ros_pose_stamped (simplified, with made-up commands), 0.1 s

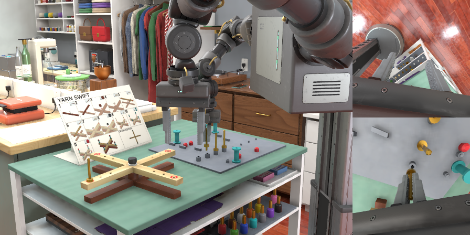R 211 -521 93, 0 0 -100, -96 29 0, 7. L 401 259 336, 0 0 -100, 96 -27 0, 60. Base. Camera 509 1138 600, -10 -97 -24, -99 11 -1
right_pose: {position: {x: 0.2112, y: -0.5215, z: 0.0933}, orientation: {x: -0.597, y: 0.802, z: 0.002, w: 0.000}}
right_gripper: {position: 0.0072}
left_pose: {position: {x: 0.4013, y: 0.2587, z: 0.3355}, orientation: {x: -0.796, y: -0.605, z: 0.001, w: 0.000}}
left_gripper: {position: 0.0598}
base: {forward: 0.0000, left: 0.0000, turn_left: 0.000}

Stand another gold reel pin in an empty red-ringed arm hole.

right_pose: {position: {x: 0.2433, y: -0.5151, z: 0.1302}, orientation: {x: -0.597, y: 0.802, z: 0.002, w: 0.000}}
right_gripper: {position: 0.0002}
left_pose: {position: {x: 0.4013, y: 0.2591, z: 0.3355}, orientation: {x: -0.796, y: -0.605, z: 0.001, w: 0.000}}
